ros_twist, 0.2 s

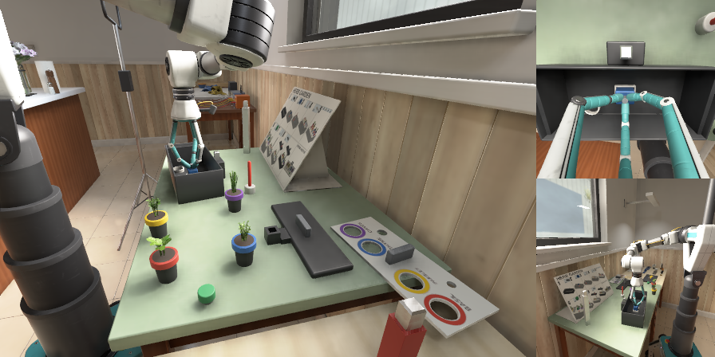R 394 77 54, -1 -1 -100, -65 -76 2, 6, tips 0 -11 199, 8 4 199, -8 4 199. Base. Camera 140 -704 362, 53 74 -41, 82 -58 1

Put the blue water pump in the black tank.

twist: {linear: {x: -0.005, y: -0.003, z: 0.000}, angular: {x: 0.00, y: 0.00, z: 0.00}}
gripper: {position: 0.021}
thumb: {thumb_x: 0.000, thumb_y: 0.000, thumb_z: 0.000}
index: {index_x: 0.000, index_y: 0.000, index_z: 0.000}
middle: {middle_x: 0.000, middle_y: 0.000, middle_z: 0.000}
cmd_vel: {linear: {x: 0.000, y: 0.000}, angular: {z: 0.00}}
